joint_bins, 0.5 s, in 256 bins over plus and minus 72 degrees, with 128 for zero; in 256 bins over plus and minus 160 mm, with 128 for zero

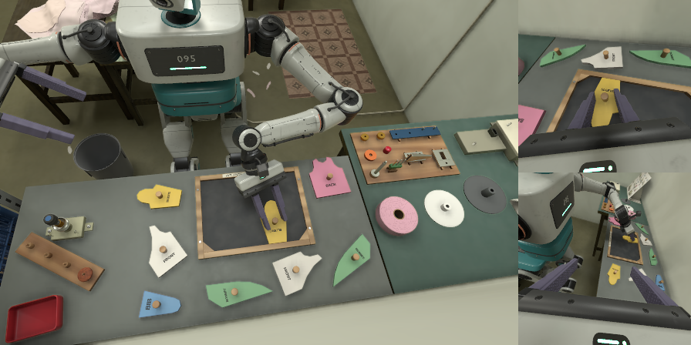R joints 71 83 -30 109 -37 94 -50, 328 -254 273, 6 77 -64, 99 2 13, 128. L joints 79 40 -83 116 -142 98 93, 556 206 31, 65 26 -72, 37 -93 0, 45. Torso joints 223. Base. Camera 780 89 805, -44 11 -89, 13 99 5

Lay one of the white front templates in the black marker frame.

128 128 128 128 128 128 128 255 134 125 132 121 132 131 124 89 128 128 128 128
